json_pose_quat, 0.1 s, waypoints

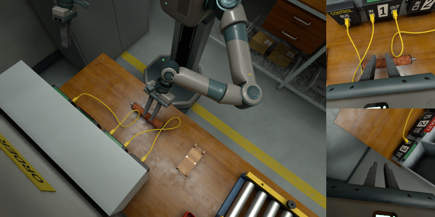R 656 -248 185, 48 14 -87, 75 46 49, 22. L 646 260 73, 51 1 -86, 1 -100 0, 30. Base. Camera 907 499 965, -34 -22 -91, -64 77 6
{"right": {"position": [0.656, -0.248, 0.185], "rotation": [0.180, 0.487, 0.834, 0.186], "gripper": 0.022}, "left": {"position": [0.646, 0.260, 0.073], "rotation": [0.003, -0.964, -0.003, -0.267], "gripper": 0.030}, "base": [0.000, 0.000, 0.000]}

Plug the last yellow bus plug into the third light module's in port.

{"right": {"position": [0.656, -0.248, 0.186], "rotation": [0.179, 0.487, 0.834, 0.188]}, "left": {"position": [0.660, 0.260, 0.046], "rotation": [0.004, -0.962, -0.003, -0.274]}}
